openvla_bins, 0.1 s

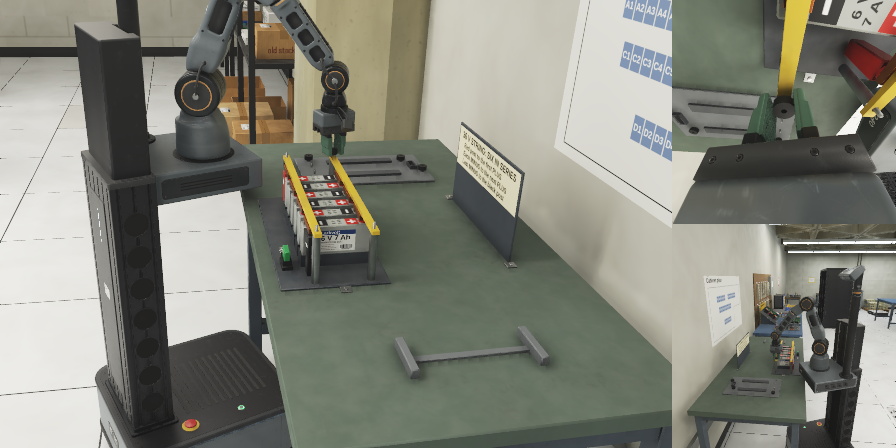R -8 -194 1820, -3 90 42, -87 18 -45, 24. Base. Camera 739, 4 -90 -42

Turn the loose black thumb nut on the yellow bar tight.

128 128 128 128 136 132 1 128 128 128
